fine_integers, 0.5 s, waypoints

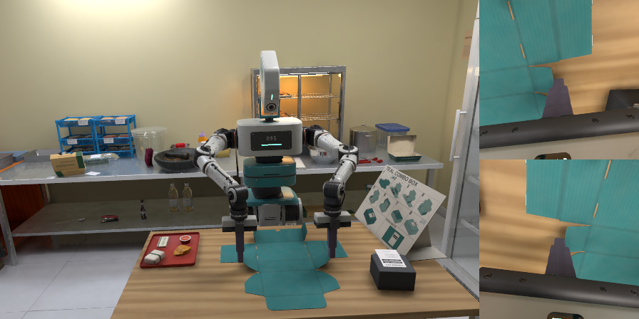R 627 -181 46, 9 -1 -100, 1 100 0, 0. L 628 172 46, 8 0 -100, 0 100 0, 0. Base. Camera 1769 -197 768, -96 2 -27, 3 100 -3
62660,-18109,4595,155,30544,-74,0,62843,17191,4609,63,30599,62,0,0,0,0

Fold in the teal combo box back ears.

62655,-19131,1260,108,30595,-15,0,62797,18186,1311,58,30637,19,0,26,-2,1
